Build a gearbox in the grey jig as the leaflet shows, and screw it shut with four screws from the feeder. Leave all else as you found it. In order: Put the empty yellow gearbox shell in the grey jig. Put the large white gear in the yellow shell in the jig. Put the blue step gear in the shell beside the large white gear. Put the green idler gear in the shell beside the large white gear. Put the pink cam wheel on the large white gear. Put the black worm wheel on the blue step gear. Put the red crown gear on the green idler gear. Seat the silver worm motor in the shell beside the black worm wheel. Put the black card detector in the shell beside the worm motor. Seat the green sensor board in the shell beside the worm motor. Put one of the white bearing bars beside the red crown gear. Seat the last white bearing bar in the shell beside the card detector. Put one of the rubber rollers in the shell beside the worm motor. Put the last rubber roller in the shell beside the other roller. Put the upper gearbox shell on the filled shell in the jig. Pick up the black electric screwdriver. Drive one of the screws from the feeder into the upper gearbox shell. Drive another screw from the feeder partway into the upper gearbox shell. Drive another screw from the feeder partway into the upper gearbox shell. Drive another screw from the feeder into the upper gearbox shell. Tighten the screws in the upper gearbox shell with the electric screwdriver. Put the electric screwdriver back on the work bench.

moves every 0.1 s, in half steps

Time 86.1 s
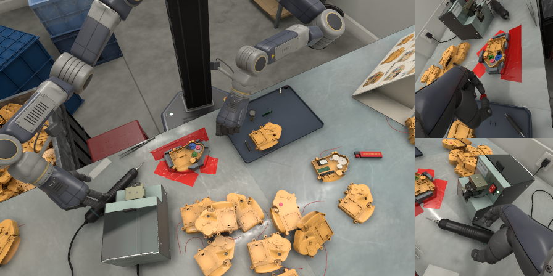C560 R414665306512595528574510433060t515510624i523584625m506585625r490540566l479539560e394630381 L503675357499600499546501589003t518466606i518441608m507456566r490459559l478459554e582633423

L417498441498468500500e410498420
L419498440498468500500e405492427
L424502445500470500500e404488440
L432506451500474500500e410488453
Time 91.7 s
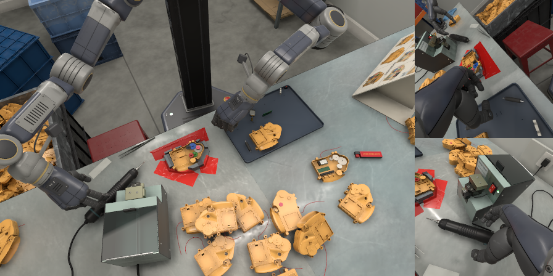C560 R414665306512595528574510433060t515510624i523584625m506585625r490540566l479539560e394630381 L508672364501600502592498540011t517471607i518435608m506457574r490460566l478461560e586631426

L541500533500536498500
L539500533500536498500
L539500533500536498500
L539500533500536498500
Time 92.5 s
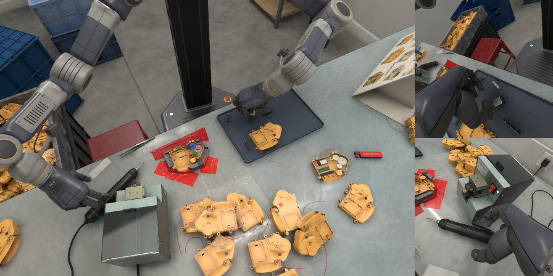C560 R414665306512595528574510433060t515510624i523584625m506585625r490540566l479539560e394630381 L527675379504600499599496490011t517471607i518435608m506457574r490460566l478461560e592631436

L518512516500506500500
L508506506
hold
hold
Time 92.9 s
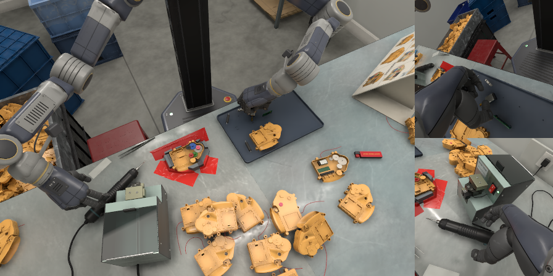C560 R414665306512595528574510433060t515510624i523584625m506585625r490540566l479539560e394630381 L529677380504600499599496487011t517471607i518435608m506457574r490460566l478461560e593632439

hold
L501508506
L502518510
L502522508
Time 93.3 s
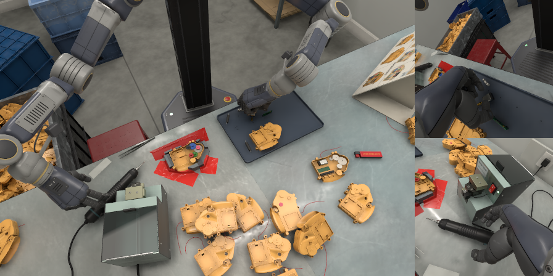C560 R414665306512595528574510433060t515510624i523584625m506585625r490540566l479539560e394630381 L529679381504600499599496487011t517471607i518435608m506457574r490460566l478461560e593633440

L501524504
L500520502
L500514502
hold
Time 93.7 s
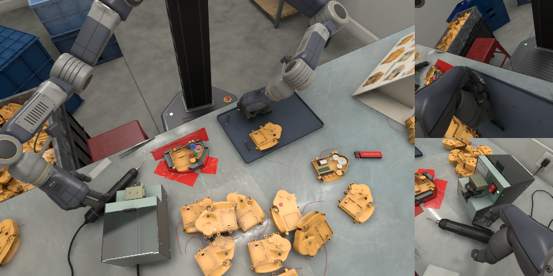C560 R414665306512595528574510433060t515510624i523584625m506585625r490540566l479539560e394630381 L530683382504600499599496487011t517471607i518435608m506457574r490460566l478461560e592635441

hold
Lt500496500i500505500
Lt500495500
Li501505500
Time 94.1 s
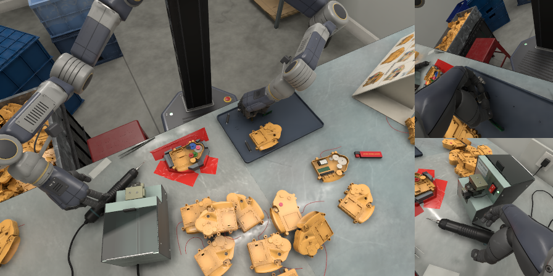C560 R414665306512595528574510433060t515510624i523584625m506585625r490540566l479539560e394630381 L530683381504600499599496487006t517468607i518438608m506457574r490460566l478461560e592635441

Li501506500
Lt500501499i500503499l501500499
Lt500498498i500504497m500500497r500500498l501499498
Lt501497497i501504496r500500497l501500497
Lt501495498i501505498m500500497
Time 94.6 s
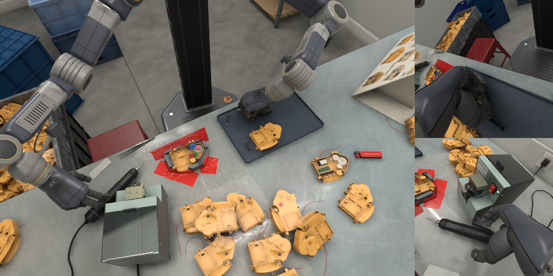C560 R414665306512595528574510433060t515510624i523584625m506585625r490540566l479539560e394630381 L530683381504600499599496487006t518468606i518439608m506457572r490460564l479461558e592635441

Lt500495498m500500497r500500497l501500497
Li501506498m500500497r500500497
Lm500500497l501499498
Lm500500497r500500497l500500498
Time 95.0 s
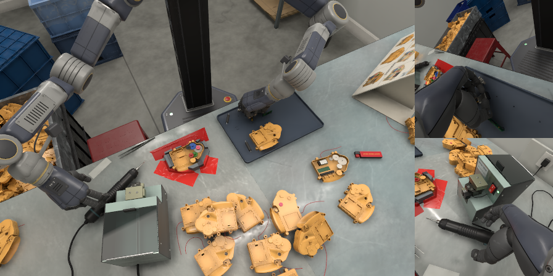C560 R414665306512595528574510433060t515510624i523584625m506585625r490540566l479539560e394630381 L530683381504600499599496487005t518468606i518439609m506457568r490460561l479461555e592635441

L500494502
L500484502m500500497r500499497l500500498
L498470500500498500500
L496460499500494500500e508478490
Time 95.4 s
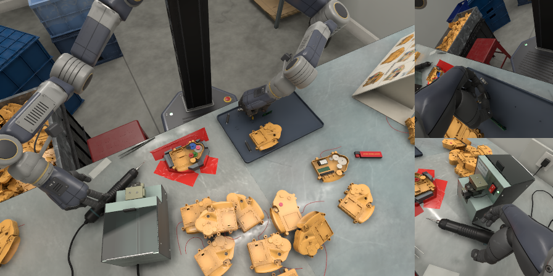C560 R414665306512595528574510433060t515510624i523584625m506585625r490540566l479539560e394630381 L529680381504600499599496488005t518468607i518439609m506457565r490459558l479460553e592634440

L486462493500486500500m500499498r500499499l500499499
L476470486500476500500
L468484481500468500500
L465494478500464500500m500499499r499499499l500499499
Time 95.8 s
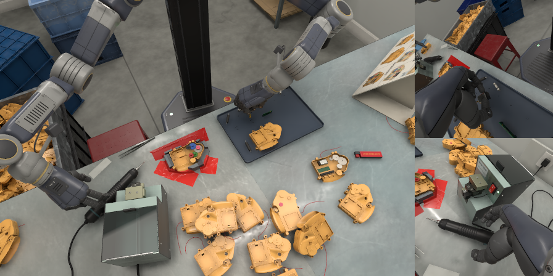C560 R414665306512595528574510433060t515510624i523584625m506585625r490540566l479539560e394630381 L525673378504600500600496505006t518468607i518439609m506456563r490459557l478460552e593632438

L464500478500464500500
L465500478498464500500
L465500478498464500500
L464500478500464500500e489498480
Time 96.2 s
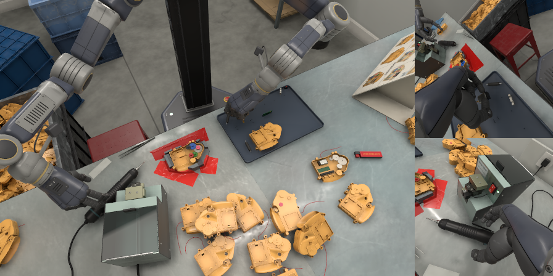C560 R414665306512595528574510433060t515510624i523584625m506585625r490540566l479539560e394630381 L516674373504600502595496532006t518468607i518439609m506455562r490458556l478459551e590633435

L464500478500464500500e488496476
L465500478498464500500
L465500478498462500500
L465500478500462500500
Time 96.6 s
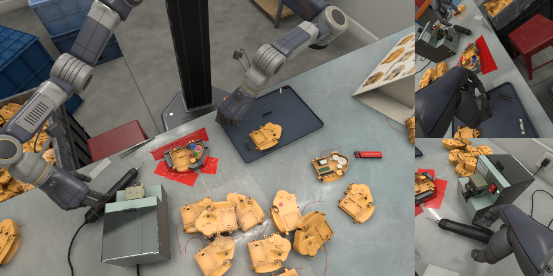C560 R414665306512595528574510433060t515510624i523584625m506585625r490540566l479539560e394630381 L508674367503600502582496558006t518468607i518439609m506455562r489458556l478459551e587633430

L464500478500464500500
L465498476498464500500
L465498478498462500500
L465500478500462500500
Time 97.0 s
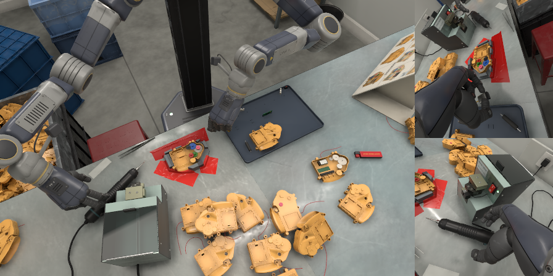C560 R414665306512595528574510433060t515510624i523584625m506585625r490540566l479539560e394630381 L500674362502600503562496578006t518468607i518439609m506455562r489458556l478459551e580634423

L465500478500464500500
L465500478500464498500e457496461
L464500478498464499500e455494462
L465498478498462500500
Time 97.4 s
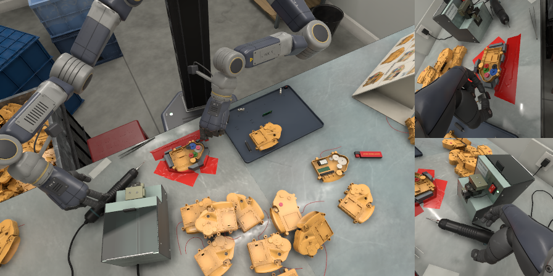C560 R414665306512595528574510433060t515510624i523584625m506585625r490540566l479539560e394630381 L492674356502600504538496592006t518468607i518439609m506455562r489458556l478459551e570634414

L465498478500462500500
L464500478500464500500
L464500478498464500500
L466498480498464500500
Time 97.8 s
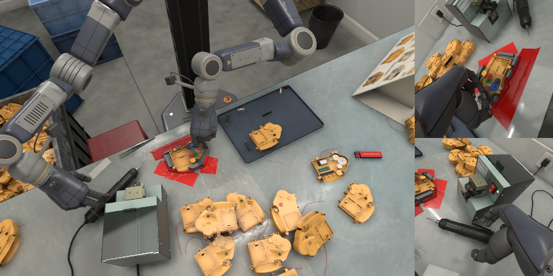C560 R414665306512595528574510433060t515510624i523584625m506585625r490540566l479539560e394630381 L483674351501600504510496599006t518468607i518439609m506455562r489458556l478459551e558634407

L466498480500464500500
L465500478500464500500e435482473
L465498478498464500500
L465498478498464499500
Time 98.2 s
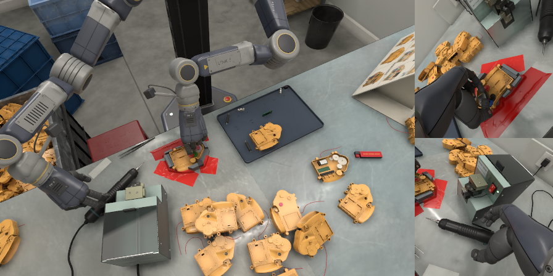C560 R414665306512595528574510433060t515510624i523584625m506585625r490540566l479539560e394630381 L475674345499600504482495598006t518468607i518439609m506455562r489458556l478459551e543631402

L468502479500466498500
L471504483500470500500
L479510489498478500500
L490516494498488500500
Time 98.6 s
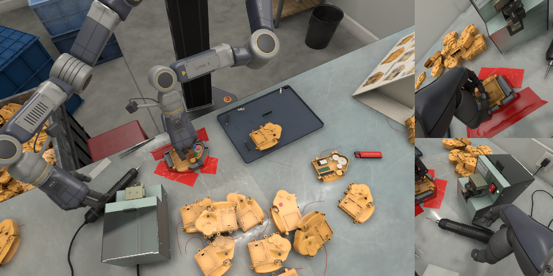C560 R414665306512595528574510433060t515510624i523584625m506585625r490540566l479539560e394630381 L469676341499600504461496592006t518468607i518439609m506455562r489458556l478459551e529629400

L498510499
L500502502
L501500504500500500500
hold
L500498502
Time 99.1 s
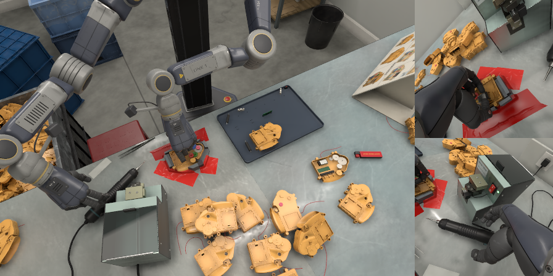C560 R414665306512595528574510433060t515510624i523584625m506585625r490540566l479539560e394630381 L468678340499600504459496591006t518468607i518439609m506455562r489458556l478459551e528629400

L500498500499500504500
L500500500500500508500
L500502500500500508500
L500500500500500506500
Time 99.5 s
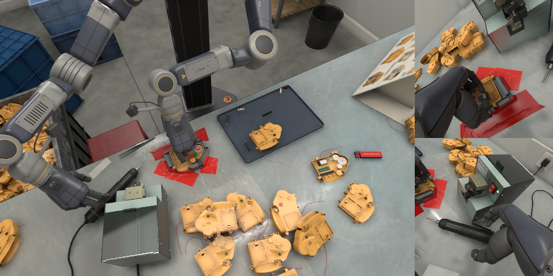C560 R414665306512595528574510433060t515510624i523584625m506585625r490540566l479539560e394630381 L468678340494600504459494591006t518468607i518439609m506455562r489458556l478459551e529630400

hold
L500500502500500502500
L501504504
L503506503
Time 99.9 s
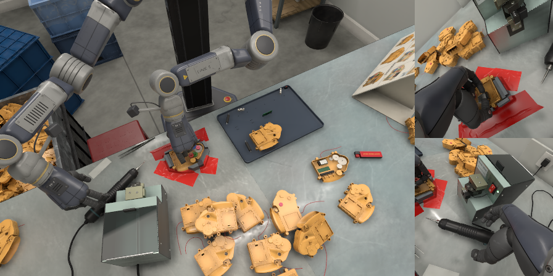C560 R414665306512595528574510433060t515510624i523584625m506585625r490540566l479539560e394630381 L468679340492600504459493591006t518468607i518439609m506455562r489458556l478459551e530631401

L502506501t501496498i501506496r500499499
L500508502
hold
hold
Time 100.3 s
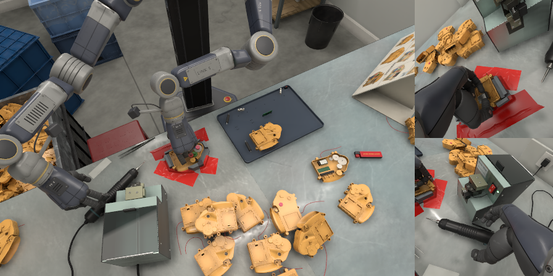C560 R414665306512595528574510433060t515510624i523584625m506585625r490540566l479539560e394630381 L468680340492600504459493591006t519468607i518440608m506455562r490457556l478459551e530631401

hold
Lt500493497i501508496m500500501r500500501
L502506501t501486493i503514492m500501502r500500502l501500501
L502512501t502479488i504520487
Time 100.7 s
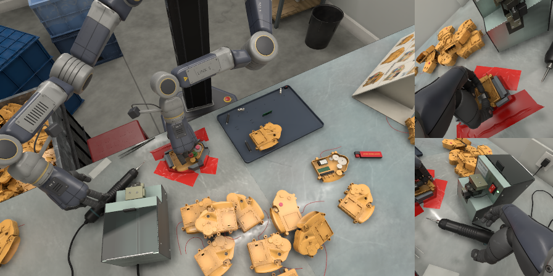C560 R414665306512595528574510433060t515510624i523584625m506585625r490540566l479539560e394630381 L468680340492600504459493591006t519468606i519440608m506455563r490457556l478459551e530631401

L501516504t502477487i504522485r500500501
L500522502m500500499r500500499l500500499
L502526501t503478488m500499499
L505530503
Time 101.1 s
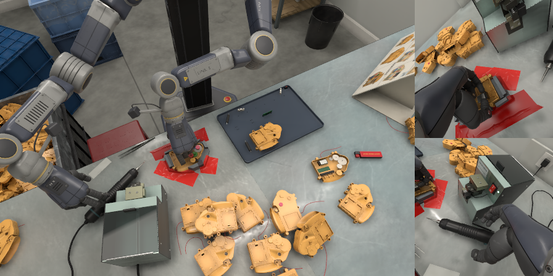C560 R414664306512595528574510433060t515510624i523584625m506585625r490540566l479539560e394630381 L467680340492600503459494591006t517468606i518439608m506455564r490457557l478459551e530632401

Lt504478488
L505530503
hold
hold
hold
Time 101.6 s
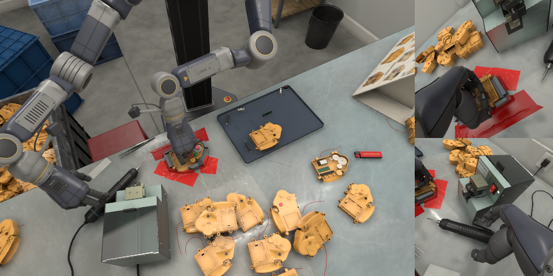C560 R414664306512595528574510433060t515510624i523584625m506585625r490540566l479539560e395629381 L467681340492600503459494591006t516468605i518439608m506455563r490457556l478459551e530632401

L505532505
L505536505
L505540505
L505544503
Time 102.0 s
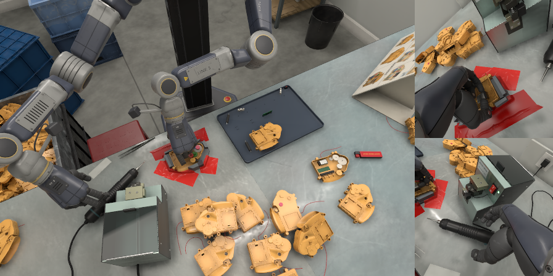C560 R414664306512595528574510433060t515510624i523584625m506585625r490540566l479539560e395629381 L467681340492600502459494591007t516468604i518438607m506455563r490457556l478459551e530632401

L505544503
L505544503i505523488m500500499r500499499
hold
hold
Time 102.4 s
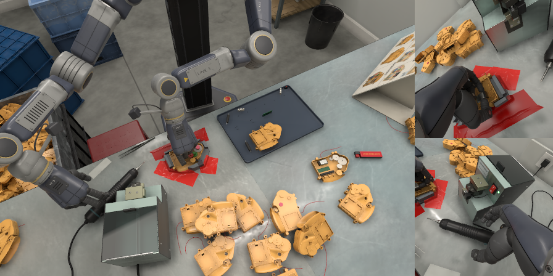C560 R414664306512595528574510433060t515510624i523584625m506585625r490540566l479539560e395629381 L467682340492600503459494591007t517468604i518438607m506455563r490457556l478459551e529632401

L505540505
hold
hold
L500502498500500500500
hold
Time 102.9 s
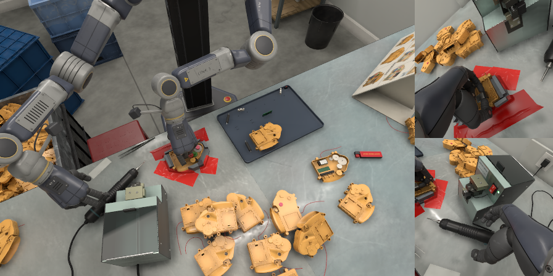C560 R414665306512595528574510433060t515510624i523584625m506585625r490540566l479539560e395630381 L467681339491600503459494591006t517468606i518439608m506455562r490457556l478459551e530632401

Li505522485
hold
hold
L500498502
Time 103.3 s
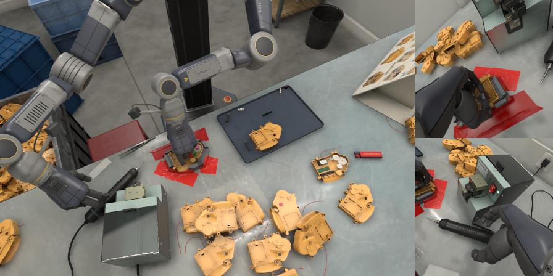C560 R414664306512595528574510433060t515510624i523584625m506585625r490540566l479539560e394630381 L467681339491600502459494591006t518468606i518440609m506455562r490457556l478459551e530632401

hold
hold
hold
L501498504
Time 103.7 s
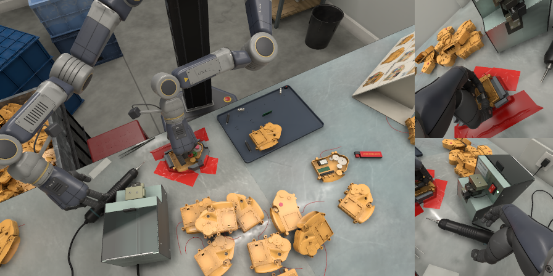C560 R414665306512595528574510433060t515510624i523584625m506585625r490540566l479539560e394630381 L467681339492600503459494591006t518468607i518440609m506455562r490457556l478459551e530632401

hold
hold
hold
Lt502482490i504517489
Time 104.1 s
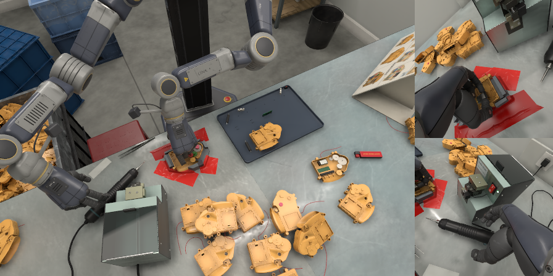C560 R414665306512595528574510433060t515510624i523584625m506585625r490540566l479539560e394630381 L467681340492600503459494591006t518468607i518440609m506455562r490457556l478459551e530632402

Lt500494497i501507497
Lt500501500i500499500
Lt500503500i500498500
Lt500504500i500496499
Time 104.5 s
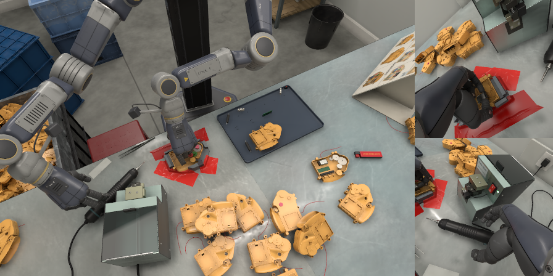C560 R414665306512595528574510433060t515510624i523584625m506585625r490540566l479539560e394630381 L467681340491600503459494591008t518469607i518438609m506455562r490457556l478459551e530632402

Lt500505501i500496499
Lt500502500i500496500m500500501r500501501l500500501
Lt499500500m500501505r500502504l500501503
hold
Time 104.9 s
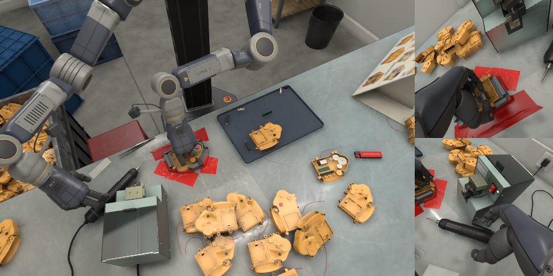C560 R414665306512595528574510433060t515510624i523584625m506585625r490540566l479539560e394630381 L467681340491600503459494591013t518473607i518434609m506455564r490458557l478459552e530632402

Lm500501505r500501504l500500503
Li500500499m500501505r500501504l500500503
Lr500500502l501500502
Lm500500502r500500502
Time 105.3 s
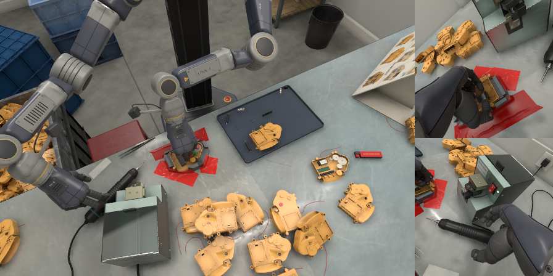C560 R414665306512595528574510433060t515510624i523584625m506585625r490540566l479539560e394630381 L467681340491600503459494591012t517472607i518434608m506457570r490459562l478460556e530632402

L500502502r500500501l501501501
L503516503502500500500
L505526505503498497500
L507516504t501500501
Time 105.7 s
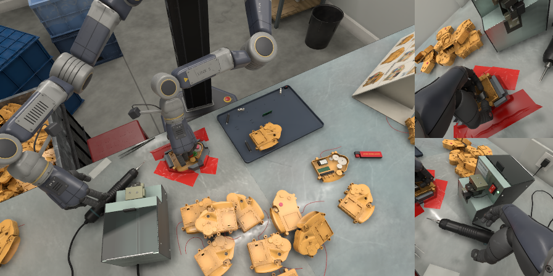C560 R414664306512595528574510433060t515510624i523584625m506585625r490540566l479539560e394630381 L467682340492600503459494591011t517471604i518434608m506456571r490459563l479460557e529632402

L507502502m500500503r500501503l500500503
L507494502t500498501i500504499m500500502r500500502l500500502
L505488503t500495499i501507497m500500499r500500499l500500499
L503488503t499501501i499500500m500500502r500500501l500500501
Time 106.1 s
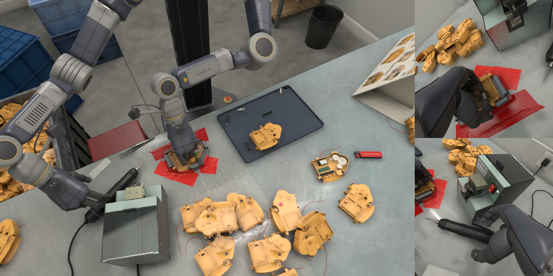C560 R414665305512595528574510433060t515510624i523584625m506585625r490540566l479539560e394630381 L468681340493600504459493591008t518469605i518437607m506457572r490460565l478461558e530632401

Li499498501m500500502
Li499496502
L500498502
hold
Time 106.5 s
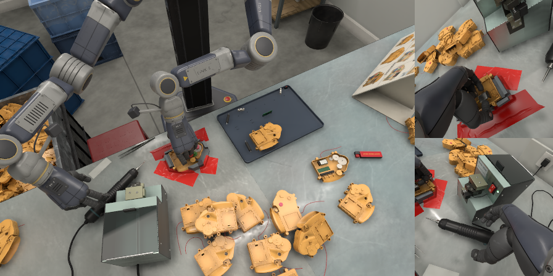C560 R414665306512595528574510433060t515510624i523584625m506585625r490540566l479539560e394630381 L468680340493600504459493591012t517472606i517434608m506457574r490460566l478461559e530632401

Lt513494503i500495503m500501504r500500501
Lt535477500i497465509m499491530r499500517l501501506
Lt546459489i503440501m497449551r496473549l497492530
Lt536446475i507437489m498403532r493422547l487458544
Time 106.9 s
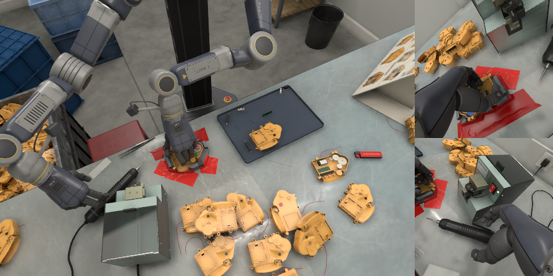C560 R414664306512595528574510433060t515510624i523584625m506585625r490540566l479539560e394630381 L467678341492600503459494591008t558445605i516404619m505440614r489452601l480459578e529632401

Lt509445466i506444483m499403501r493401517l479424524
Lt491459473i508474483r496424488l482429501
Lt489479484i505494495m501442480l492462489
Lt494496498i500510510m501459485r499461481l499491493
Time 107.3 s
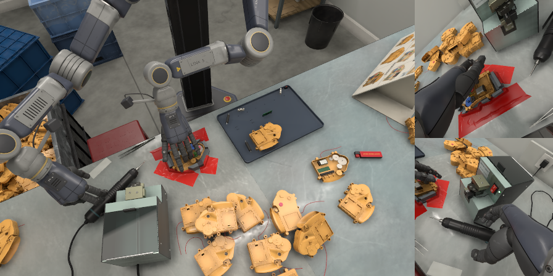C560 R413663308513595527574509433060t515510624i523584625m506585625r490540566l479539560e394629381 L463676345494600502458495591004t558396573i526360600m501395628r483395622l458385593e527631401

Lt498515511i492540526m502499498r500487495l500503502
Lt491530515i490570527m504546483r503534494l507538511
Lt478542511i495579513m505559453r506561464l516570493
Lt469544498i499553502m503547452r504552449l517567468
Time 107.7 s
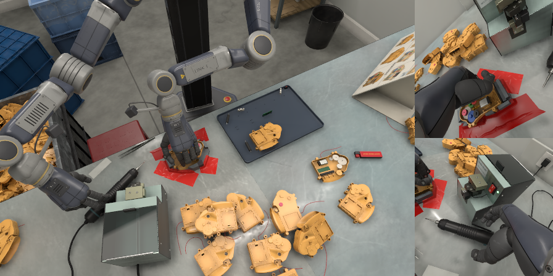C560 R414665305512595528574511434060t515510624i523584625m506585625r490540566l479539560e395629380 L468678338494600501457497590000t542430588i516423629m505450599r488446604l473439599e528631401

Lt476531494i501530497r503529455l507539460
Lt484517494i501523496m501503489l504510471
Lt493506496i502524496m500501494r501501493l503501489
Lt497504498i502528495r500499495l501500495
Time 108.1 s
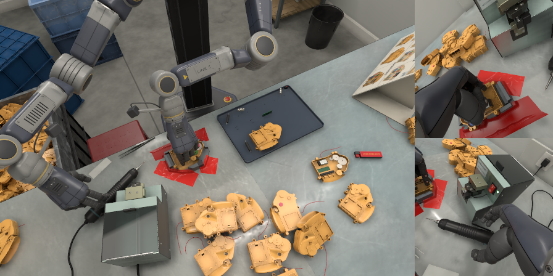C560 R414665306512595528574510433060t515510624i523584625m506585625r490540566l479539560e394630381 L468677338493600501458497591000t522454581i516428629m506457576r490461569l477461561e530631401

L496512524504502499500i502532493
L493506529499500496500t499502500i502529493r500499498
L488492540494500491500i503531492
L484480550488502486500i504534491
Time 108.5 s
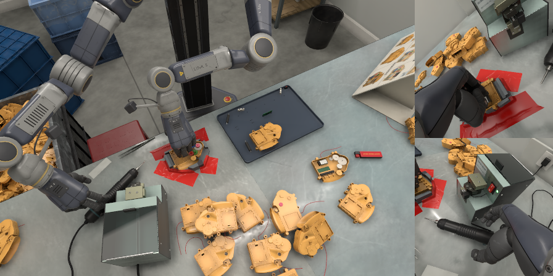C560 R414665305512595528574510433060t515510624i523584625m506585625r490540566l479539560e394630381 L467676341499600494459505591000t521456580i517444627m506457575r490460566l478461560e529632401

L488474540484500487500i503520493
L487490536491500490500i502520492
L495504514494500493500i502512494
L499512502i501504498
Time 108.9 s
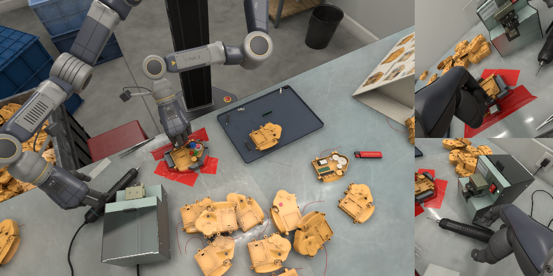C560 R414665306512595528574510433060t515510624i523584625m506585625r490540566l479539560e394630381 L465674346505599487460514591000t521458581i519461621m506457575r490460566l478461560e527632401

L502508501i499496502
Li499493503e499492496
hold
Li499496502
